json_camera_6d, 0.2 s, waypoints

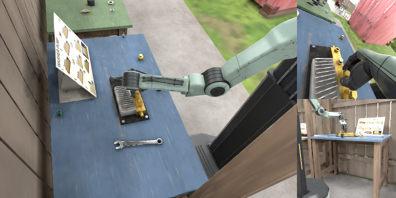R -62 -34 1129, -12 59 80, 42 -70 58, 26, tips 21 33 148, 31 76 150, 9 79 150, -13 52 67. Base. Camera 1817, 11 -59 -80
{"arm": {"position": [-0.062, -0.034, 1.129], "rotation": [-0.900, -0.405, 0.165, 0.420, -0.699, 0.578], "gripper": 0.026, "thumb": [0.021, 0.033, 0.148], "index": [0.031, 0.076, 0.150], "middle": [0.009, 0.079, 0.150], "ring": [-0.013, 0.052, 0.067]}, "base": [0.000, 0.000, 0.000]}

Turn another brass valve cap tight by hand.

{"arm": {"position": [-0.061, -0.033, 1.127], "rotation": [-0.902, -0.398, 0.165, 0.415, -0.701, 0.580], "gripper": 0.027, "thumb": [0.021, 0.032, 0.148], "index": [0.031, 0.077, 0.149], "middle": [0.009, 0.080, 0.150], "ring": [-0.013, 0.052, 0.067]}, "base": [0.000, 0.000, 0.000]}
